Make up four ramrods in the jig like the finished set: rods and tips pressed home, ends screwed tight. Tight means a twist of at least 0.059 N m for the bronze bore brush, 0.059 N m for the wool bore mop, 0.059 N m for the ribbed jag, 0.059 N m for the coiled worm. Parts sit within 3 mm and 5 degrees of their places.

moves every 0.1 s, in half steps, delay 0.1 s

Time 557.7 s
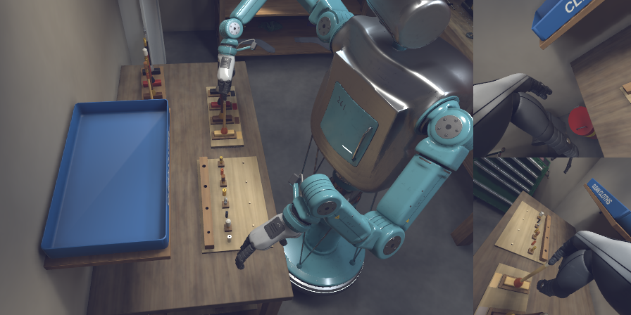C551 R501722506500600496476496403021t515522624i515572625m506543574e551641573 L524703344501600500590500543096t515512623i521394624m504394625e598705357

R503518504
R502522505503500499500
R504526506
R503530508i500502501
R504534509
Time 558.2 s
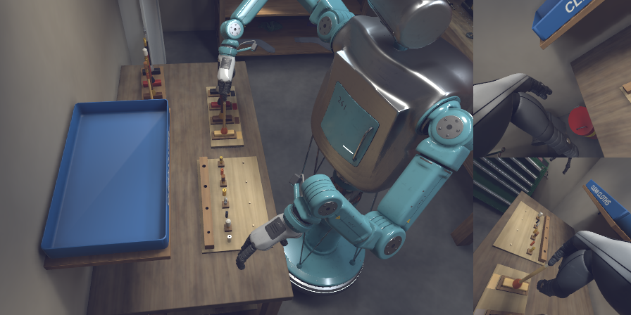C551 R501723506499600494476494403020t515522624i515570625m506543574e550641573 L525703344500600500590500543096t515512623i521394624m504394625e598705357

R504536511i500503501
R505538512
Ri499505502
hold
R495502502500500500500t500499500i499506502
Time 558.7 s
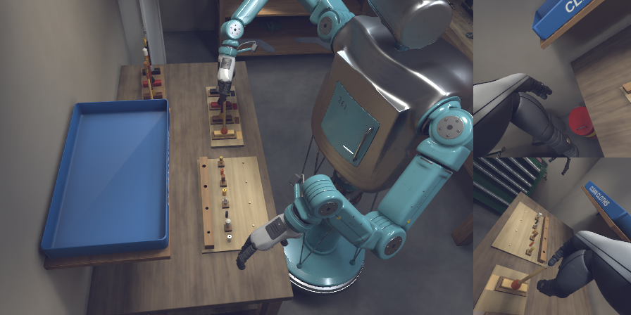C551 R501723506498600493476493403020t515522624i515570624m506543574e551642574 L525703344500600500590500543096t515512623i521394624m504394625e598705357

Ri500507502
hold
Ri500499500
Ri500497499 L503500499
R502500501503500499500
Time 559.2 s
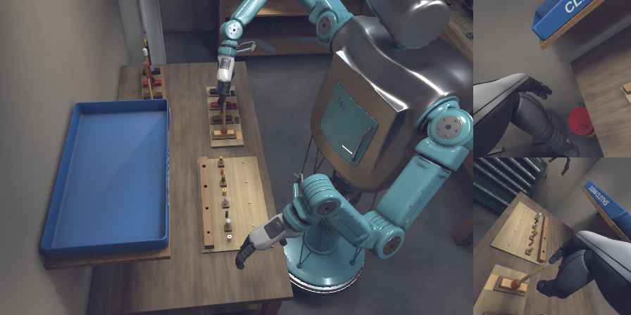C551 R500723506498600493476493403023t515521624i515575626m506543574e551642574 L524703344501600500590500543096t515512623i521394624m504394625e598705357

R504504504506500496500i500498499
R508502506509500496500i500499500
R507490504
R503480499
R501476498
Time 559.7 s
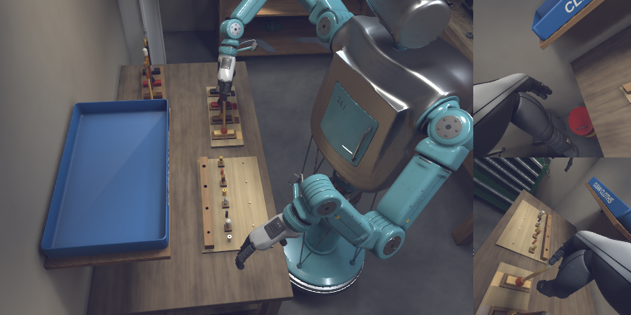C551 R501722507500600497475498403022t515521624i515573626m506543574e551640573 L524703344501600500590500543096t515512623i521394624m504394625e598705357

R500480500
R500488500
hold
hold
R498486499t500499500i500501500
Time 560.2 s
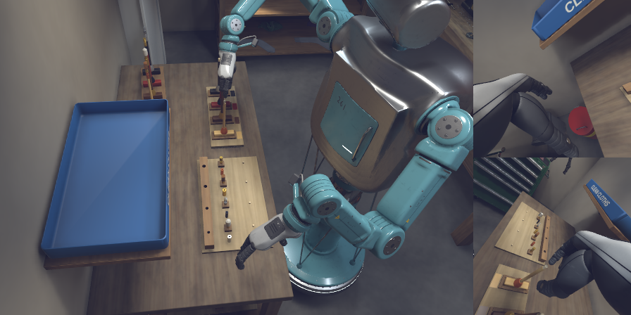C551 R501719506500600497475498403022t515521624i515573626m506543574e552638573 L524703344501600500590500543096t515512623i521394624m504394625e598705357

R500474500t500493500i500506500
R500478500t500488500i500511500
Ri500510500
hold
hold
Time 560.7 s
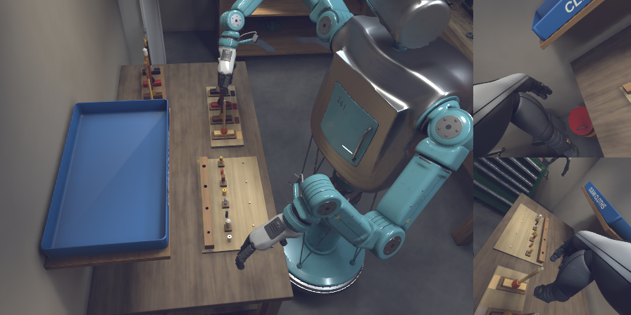C551 R501715506500600497475498403038t515510624i515583626m506543574e553636573 L524703344501600500590500543096t515512623i521394624m504394625e598705357

hold
Rt500498500i501504500m499500504
Rt500491501i503511501m499505523
Rt500484500i506517500m499529544
Rt500482498i506516498m499552543
Ri506510498m500555526
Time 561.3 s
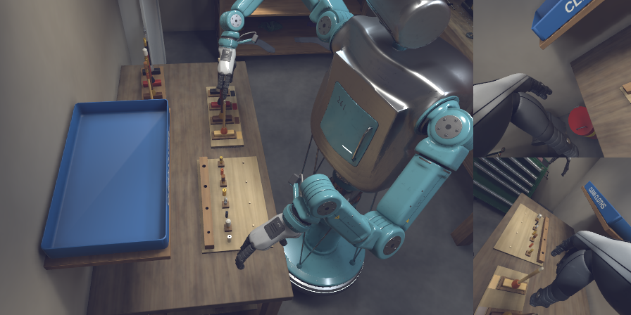C551 R501715506500600497475498403066t515497625i519599626m504557610e553636573 L524703344501600500590500543096t515512623i521394624m504394625e598705357

Rm503535507
Rm502517500
hold
hold
R498500472500502500500t500507502i500498501m500497500
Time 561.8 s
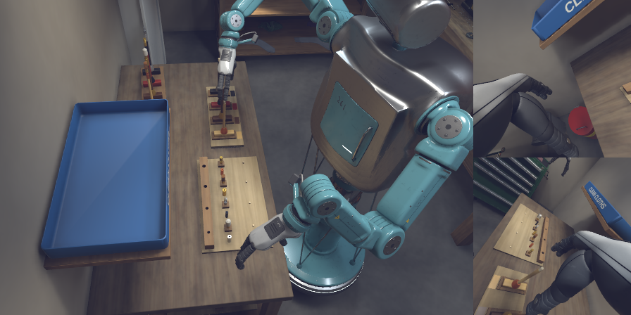C551 R501715506500600497475497403096t515489623i524606624m507606625e553636573 L524703344501600500590500543096t515512623i521394624m504394625e598705357

R497500443500504500500t500513501i500492501m500491500
R497502425501506498500t500516501i500489501m500487500
R497502418501506498500t501512500i500488500m500488500
R496506415500508500500t500512500i500489500m500488500e471668481
R496512406499510502500t500513500i500489500m500488500e466680452
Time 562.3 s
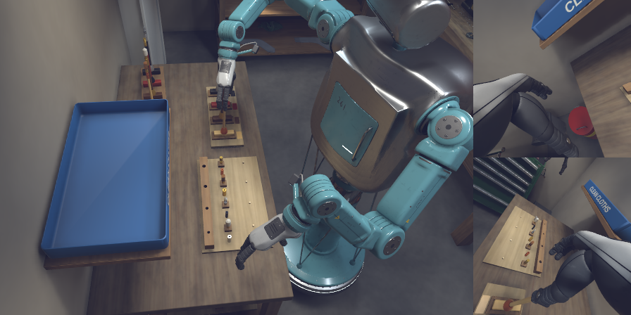C551 R501715490502600498472499404072t515505624i524592626m506592625e546650572 L524704344501600500590499543096t515512623i521394624m504394625e598705357

R496518393499512502500t500513500i500489500m500488500
R500526388502510501500t500511500i500489500m500488500
R504534390502510501500t500502500i500489500m500490500
R506540394499510502500t500502500i500495500m500495500
R508542394499510502500t500499500m500499500
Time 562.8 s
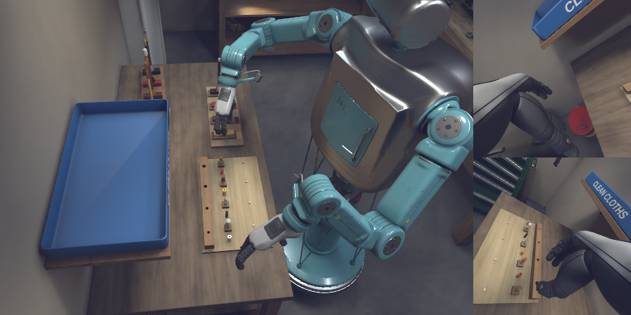C551 R501722461501600499462499407040t515519624i524575626m506574625e535688552 L524703344501600500590500543096t515512623i521394624m504394625e598705357

R509542397499508502500t501514497i499493498m500494498
R509542397499508502500t500502500i500497500m500499500
R509544397500510500500t501511498i500493499m500494499
R507544396500510500500t500495501i501502501m500502501
R507544396502510501500
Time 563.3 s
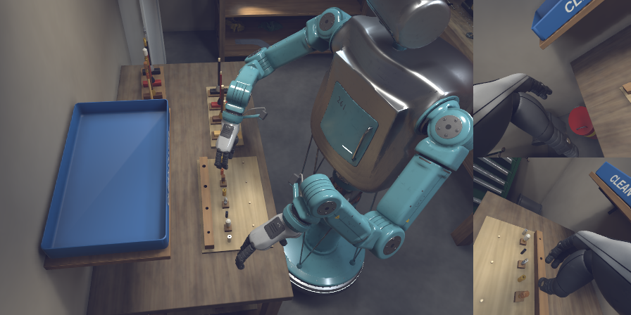C551 R503734433501600499454499411026t516528623i524569625m506569624e531703526 L524703344501600500590500543096t515512623i521394624m504394625e598705357

R507544396501508503500
R508544399499508502500i500501500
R508544399499510502500
R506544398500510500500
R506546398500510500500
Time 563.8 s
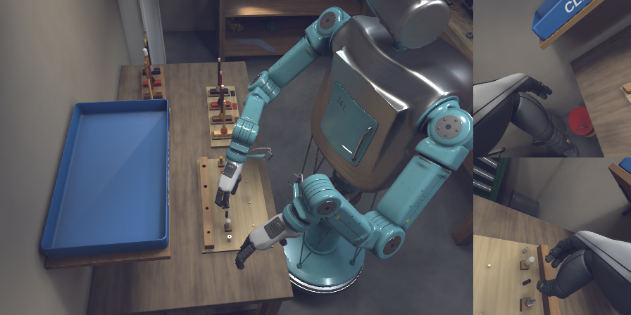C551 R505745406500600500447500415035t515522624i524572625m506572625e534709499 L524703344501600500590500543096t515512623i521394624m504394625e598705357

R506552404499510502500
R506556422499506502500
R503556454498504499500e512486454
R500546482e498488481
R496526498e496496498
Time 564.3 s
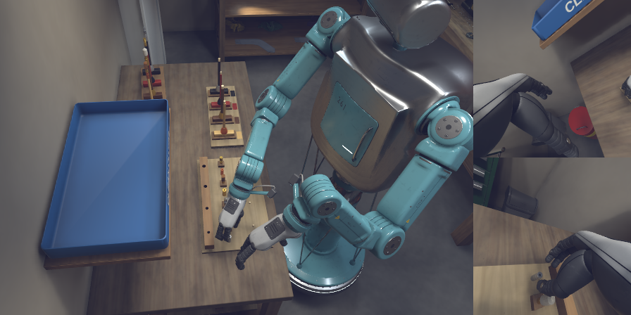C551 R506759386501600500442501419035t515522624i524572625m506572625e539706476 L524703344501600500590500543096t515512623i521394624m504394625e598705357

hold
R499502502
hold
R500506500t500504500i500495500m500496500
R500518500t500505500m500495500e496494500
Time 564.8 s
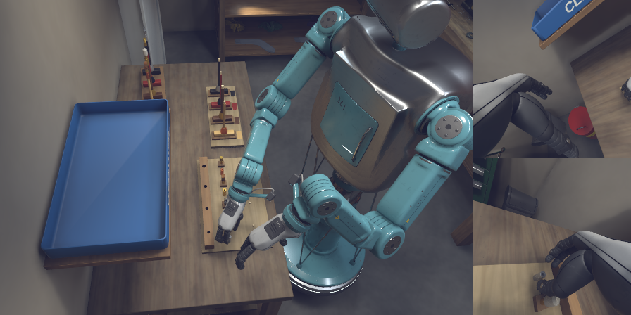C551 R506761386501600500442500419035t515522624i524572625m506572625e539705476 L524703344501600500590500543096t515512623i521394624m504394625e598705357

R500526500i500495500e492492498
R497526501t500504500i500495500m500495500e495492497
R498518499t500503500i500495500m500495500e496494498
R500510500t500504500i500494500m500495500e494494499
Rt500504500i500494500m500495500e496496500
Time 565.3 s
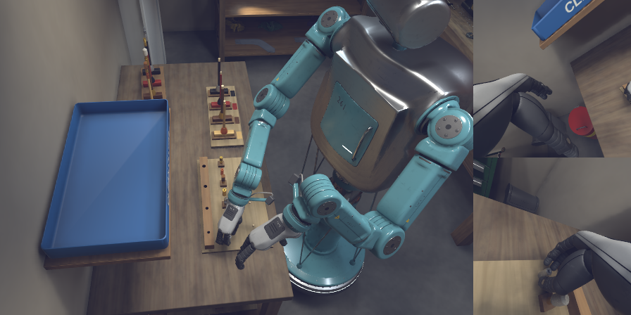C551 R506766386501600500442500419021t516528624i524563626m506564625e538704475 L524704344501600500590500543096t515512623i521394624m504394625e598705357

Rt500504500i500494500m500495500
Rt499504500i500494500m500495500
Rt499504500i500494500m500495500
Rt500504500i500494500m500495500
Rt500504500i499498499m500495500
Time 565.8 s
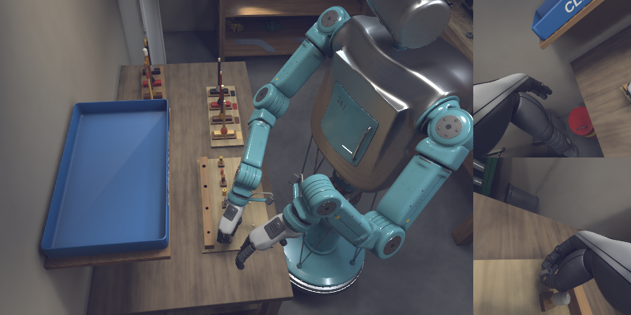C551 R506767386501600500442500419007t515534624i524555626m506557625e537703475 L524703344501600500590500543096t515512623i521394624m504394625e598705357

Rt500504499i499497499m500499499
Rt501509497i498496498m500497498
Rt501513495i498493497m499495496
hold
R500498500t501511497i499493498m499493497
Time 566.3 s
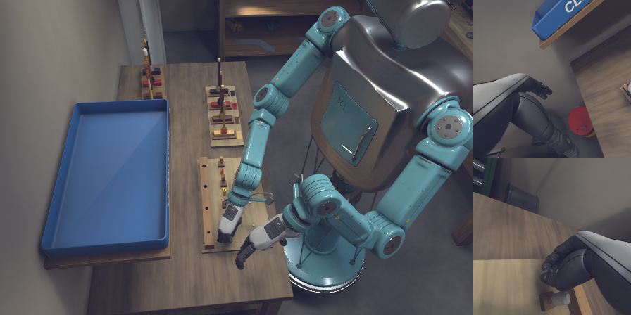C551 R506767386501600500442500419004t515536624i524553625m506556625e537703475 L524704344501600500590500543096t515512623i521394624m504394625e598705357

R500494500t501507498i499495499m500495498
R500488500
R500480500t501508498
R500476500
R498478499
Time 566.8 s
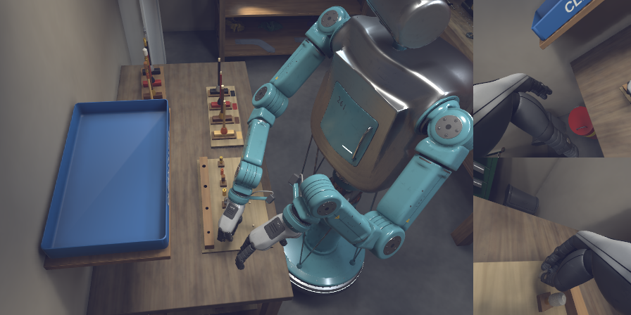C551 R506764386501600500442500419003t515536624i524552626m506556625e537703476 L524703344501600500590500543096t515512623i521394624m504394625e598705357

R500482500
R500490500
hold
hold
hold
R500476509
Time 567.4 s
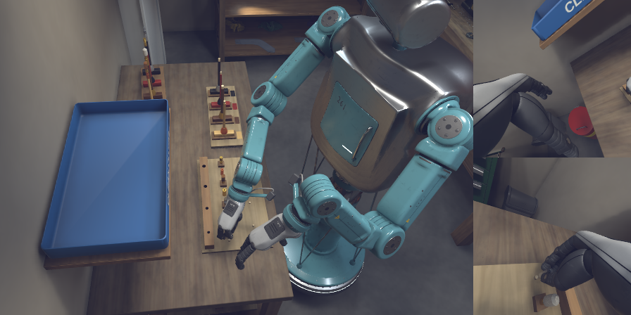C551 R506761386501600500442500419003t515536624i524552626m506556625e536702476 L524703344501600500590500543096t515512623i521394624m504394625e598705357

R500452522500496500500
R496442552500490500500e463494564
R494446580500486500500t501510497i499495498m500495498e458494588
R493452595500482500500t501511497i499494498m500494498e462492602
R494454597500482500500t501512496i498494497m500493497e468486603
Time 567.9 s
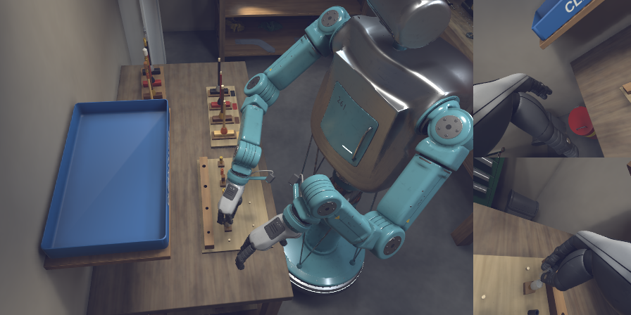C551 R505748398500600499448499415003t515536624i524552626m506556625e527701495 L524704344501600500590500543096t515512623i521394624m504394625e598705357

R494452597501482498500
R492452597501482498500
R492454597501480498500
R494454597503480499500
R493452599503482499500
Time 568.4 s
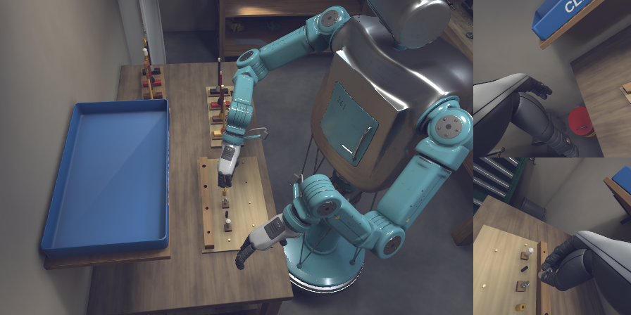C551 R504737422500600499462499408003t514536624i524552625m507556625e523696516 L524704344501600500590500543096t515512623i521394624m504394625e598705357

R491452598500482500500
R492452597500482500500
R492452597501482498500
R492452597501482498500
R492452597501482498500
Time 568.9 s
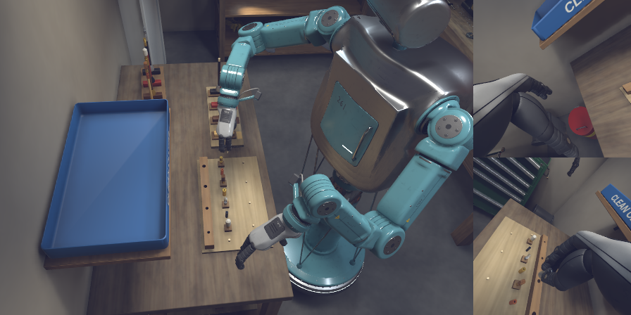C551 R502724448500600500478500403003t514536624i524552625m507556625e524684541 L524703344501600500590500543096t515512623i521394624m504394625e598705357

R491454598501482498500
R491454598501482498500
R492460601500482500500
R491466603500482500500
R490476600501482498500
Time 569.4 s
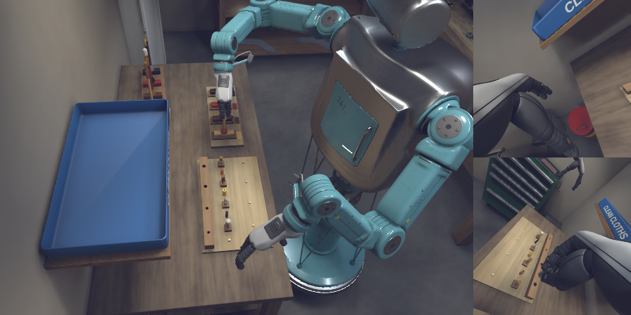C551 R500712474500600500494500400003t514536624i524552625m507556626e533669560 L524704344501600500590500543096t515512623i521394624m504394625e598705357

R489486597501482498500
R491494594500484500500t502512496i499495499m499492496
R493498590500484500500
R492500588500484500500
R492502588501486498500
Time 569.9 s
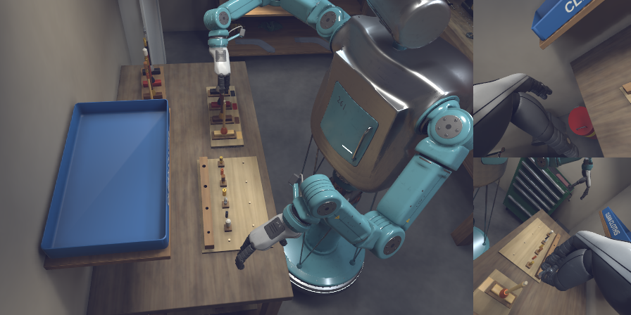C551 R498708500500600499510499401002t515537624i524552626m506556625e544655571 L524703344501600500590500543096t515512623i521394624m504394625e598705357

R492502588503486499500
R492502588502484501500
R492502588500484500500
R492502588500486500500
R493502586502486501500
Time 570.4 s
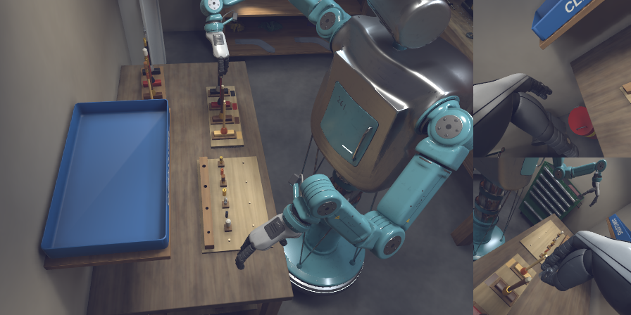C551 R496708524500600499524499403002t515537624i524552626m506556625e550648574 L524703344501600500590500543096t515512623i521394624m504394625e598705357

R493500586502484501500
R494500589503484499500
R492502588503486499500
R492502588500486500500
R492502583500486500500
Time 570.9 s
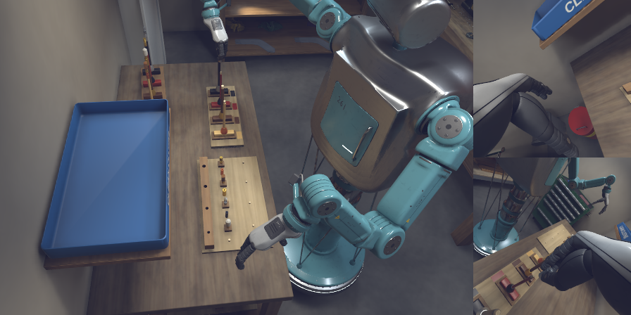C551 R494709547500600500537500407002t515537624i524552626m506556625e549648574 L524703344501600500590500543096t515512623i521394624m504394625e598705357

R494502571503488499500
R495502551503490499500
R497502528
hold
hold
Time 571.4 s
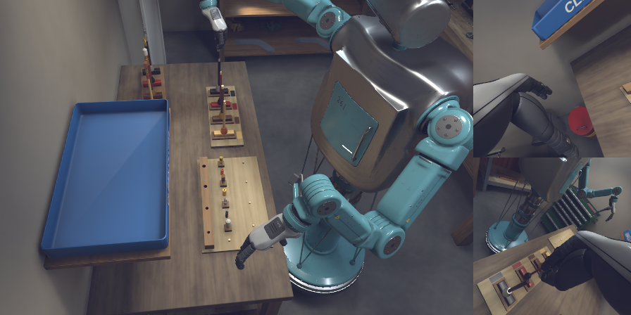C551 R493709563501600499545499411002t515537624i524552626m506556625e545654571 L524704344501600500590500543096t515512623i521394624m504394625e598705357

hold
R499516502498500499500
R500532504495500497500
R501538503495500497500
R500534500
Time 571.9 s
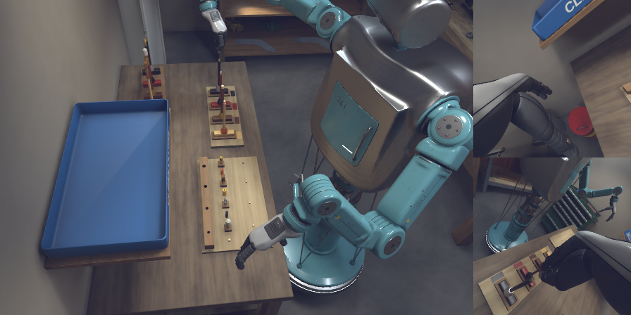C551 R493712564502600498545497411002t515537624i524552626m506556625e544656571 L524703344501600500590500543096t515512623i521394624m504394625e598705357

R500522500
R500514500
R500510500
R500506500
R500504500
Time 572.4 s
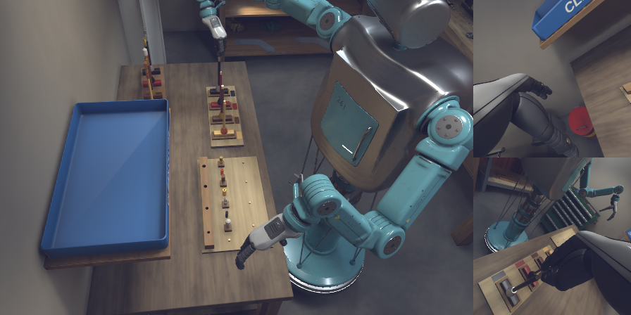C551 R493718564502600497545496411002t515537624i524552626m506556625e543658570 L524703344501600500590500543096t515512623i521394624m504394625e598705357

R500504500
R500506500
R500506500
hold
hold
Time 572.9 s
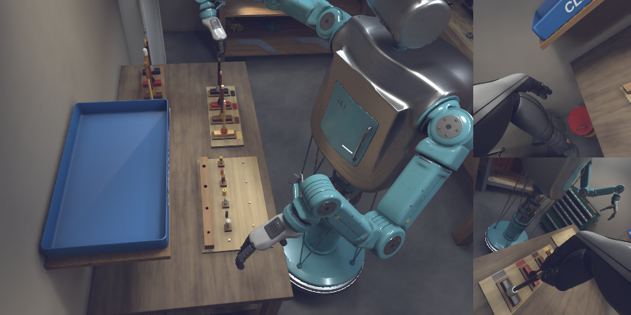C551 R493719564502600497545496411002t515537624i524552626m506556625e543659570 L524703344501600500590500543096t515512623i521394624m504394625e598705357

R500504500500528500500t502511496i498494497
R500504500500558500500
R502504501500570500500
R500504500500572500500e542434519
R500504500500572500500
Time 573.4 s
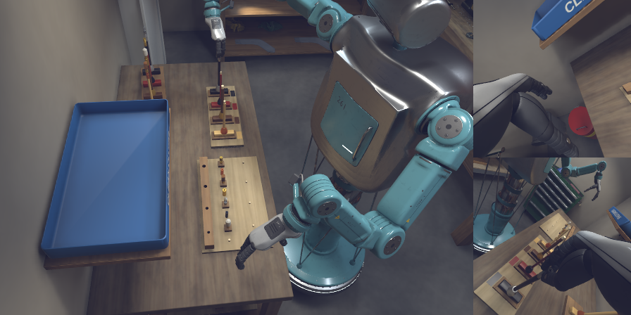C551 R493720564501600497514497401002t515537624i524552625m506555625e549650573 L524703344501600500590500543096t515512623i521394624m504394625e598705357

R500504500499572502500e552454517
R501504503500572500500e558468518
R502504501497568501500e559478516
R500504500497542501500
R500504500500516500500
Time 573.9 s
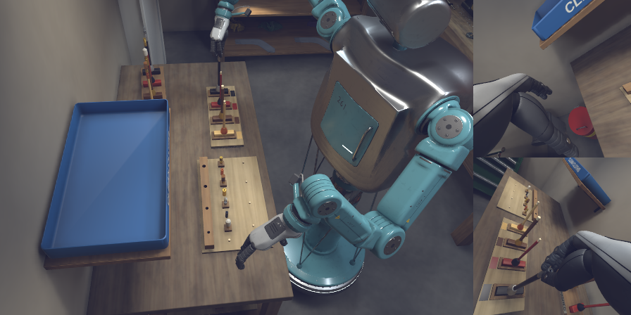C551 R493720564498600497452497413002t515536624i524551625m506555625e562638578 L524703344500600500590500543096t515512623i521394624m504394625e598705357

hold
hold
Rt502508498i499497499m500494497
Rt501503499i500499500m500498499
R501502498t500499500i500501500m500501500e503510504
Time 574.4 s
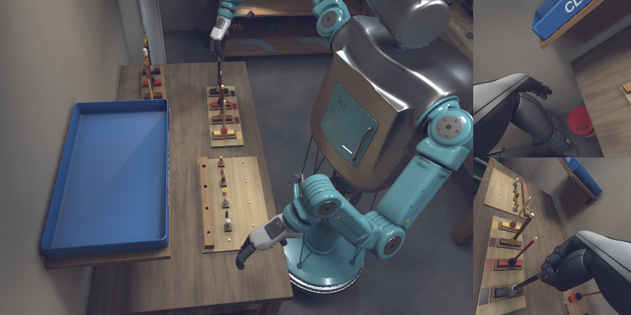C551 R493720564498600497445496416003t515536624i524552625m506555625e564637578 L524703344501600500590500543096t515512623i521394624m504394625e598705357

Rt500499500i500501500m500501500e503510504
Rt500498500i500502500m500502500
R500502500t500498500i500503500m500502500
Rt500494500i500508500m500506500
Rt501489500i499517500m500513500
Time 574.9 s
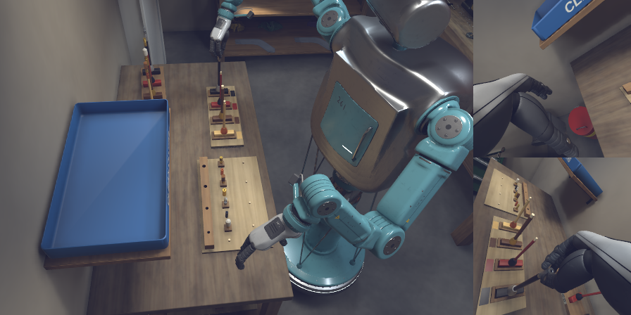C551 R493720564498600497446497416009t514533624i524554625m506558625e565638578 L524703344501600500590500543096t515512623i521394624m504394625e598705357

Rt501488500i500517500m500513500
Rt501493500i500511500
Ri500504500m500503500
hold
hold
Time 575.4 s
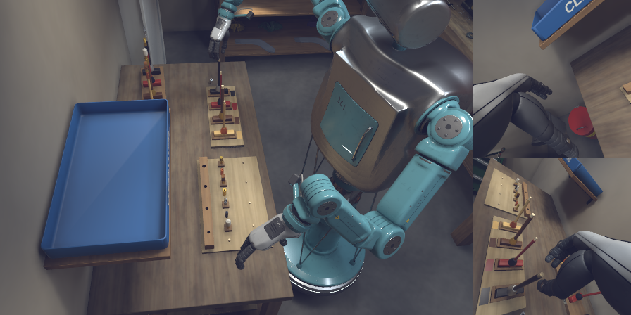C551 R493720564498600497446497416035t515522624i524572625m506572625e565638578 L524703344501600500590500543096t515512623i521394624m504394625e598705357

hold
hold
Re501508503
R500498500
R500496500
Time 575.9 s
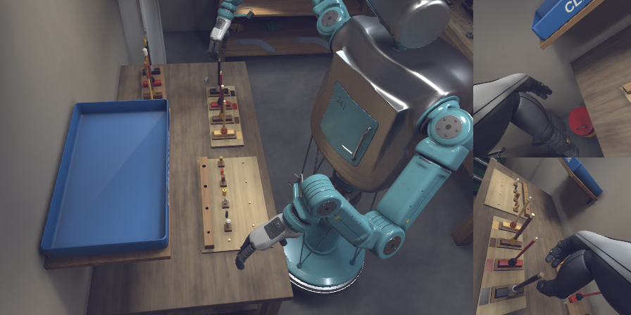C551 R493720564498600497446497416035t515522624i524572625m506572625e565639578 L524703344501600500590500543096t515512623i521394624m504394625e598705357

R499490502e507508504
R501476507e515506505
R504464515e520502505
R509474527e518504505
R508490533e509514504
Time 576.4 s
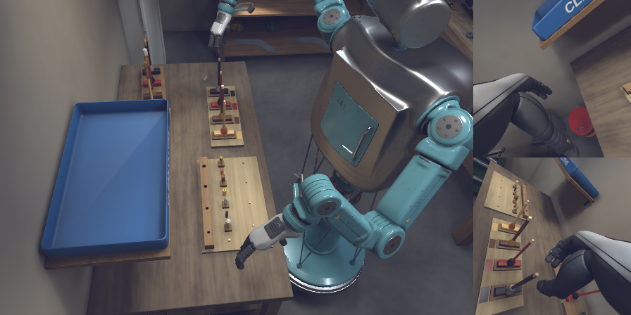C551 R493714566498600497445497416035t515522624i524572625m506572625e568640579 L524703344501600500590500543096t515512623i521394624m504394625e598705357

R504498522e505510503
R503502508
hold
R500500500
hold
Rt500497501i499505501m500496498
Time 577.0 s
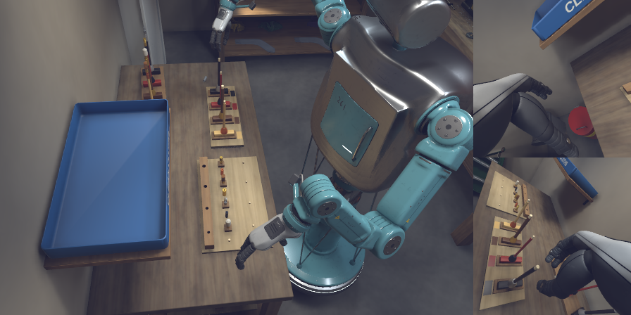C551 R494714570498600497446497416035t515522624i524572625m506572625e570641580 L524703344501600500590500543096t515512623i521394624m504394625e598705357

Rt500486502i497516502m499483487
Rt500475501i496527501m499474469
Rt500472498i495527497m500477460
Rt500479497i494517496m501490468
Rm501498481
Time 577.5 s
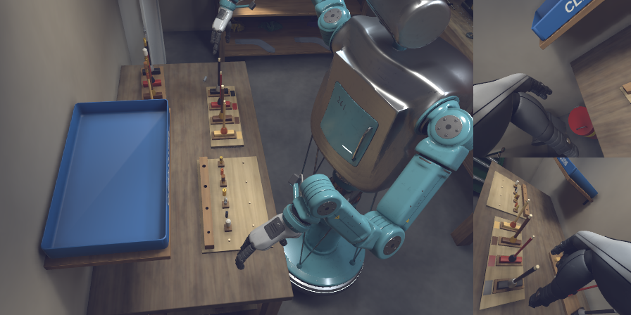C551 R494714570498600497446497416062t515495625i519600626m505544588e570641580 L524703344501600500590500543096t515512623i521394624m504394625e598705357

Rm500500491
Rm500500495
R499500502t500502501i499497501
R491506509500508500500t500508501i499492500
R482514518500518500500t500511501i500489500
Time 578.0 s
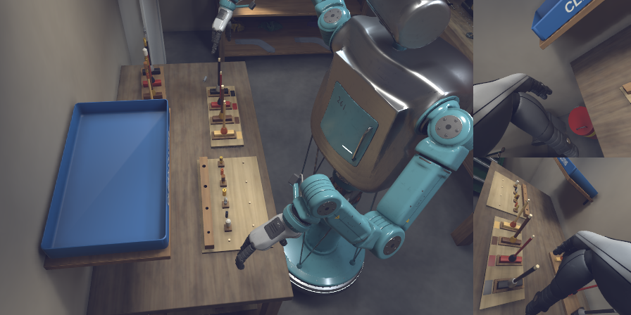C551 R494714570498600497445497417069t515489623i515600625m506544574e570641580 L524703344501600500590500543096t515512623i521394624m504394625e598705357

R474522525500528500500t500513501i500490497
R469526531501534498500i500490489e491520500
R467526535501536498500t500505499i501488483
R464526536500536500500t500501497i501490485
R464528536500536500500t500505493i501490492
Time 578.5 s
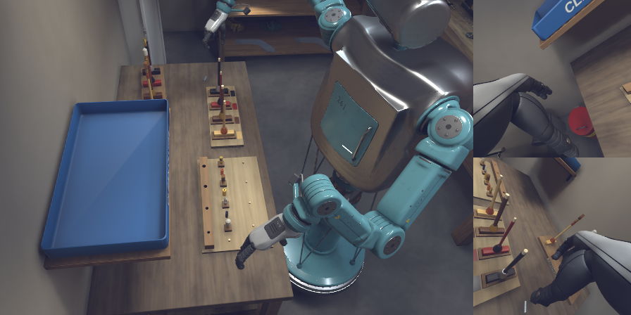C551 R486720578499600498424497435043t515504625i516579612m506544574e566645580 L524703344501600500590500543096t515512623i521394624m504394625e598705357

R465528534503536499500t500510486i501490498
R467528535503536499500t500511484i500495500
R467526535503536499500t501510488i501495500
R465526534500536500500t501509494i500498500
R465528534500536500500t501510498
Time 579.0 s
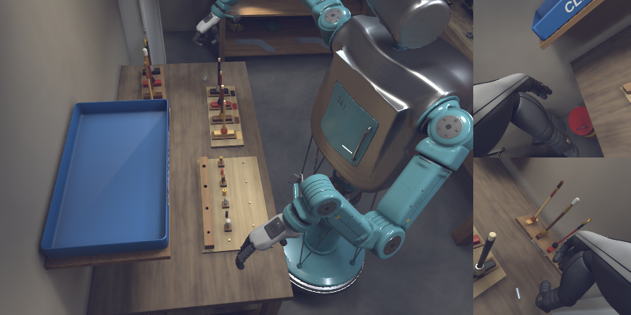C551 R477728588499600499407499464024t516517608i517569608m506544574e560649578 L524703344501600500590500543096t515512623i521394624m504394625e598705357

R464528536503536499500t500501499i501496499
R467530535503536499500t500506498i502489496m500500498
R472542529503536499500t501500500i500500501m500499500
R480556521503532499500t501503500i499504501m500500501
R496564507502520501500
